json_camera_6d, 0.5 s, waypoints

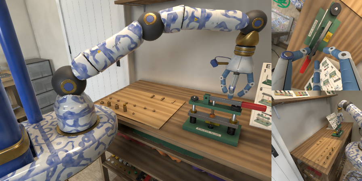R 374 8 626, 0 90 44, 62 -34 71, 42, tips 0 -29 146, 25 15 147, -25 15 146. Base. Camera 464, -6 -92 -38
{"arm": {"position": [0.374, 0.008, 0.626], "rotation": [-0.785, -0.268, 0.558, 0.619, -0.345, 0.706], "gripper": 0.042, "thumb": [0.000, -0.029, 0.146], "index": [0.025, 0.015, 0.147], "middle": [-0.025, 0.015, 0.146]}, "base": [0.000, 0.000, 0.000]}

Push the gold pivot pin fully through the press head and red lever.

{"arm": {"position": [0.360, 0.002, 0.635], "rotation": [-0.785, -0.269, 0.557, 0.619, -0.342, 0.707], "gripper": 0.042, "thumb": [0.000, -0.029, 0.146], "index": [0.025, 0.014, 0.147], "middle": [-0.025, 0.015, 0.146]}, "base": [0.000, 0.000, -0.001]}
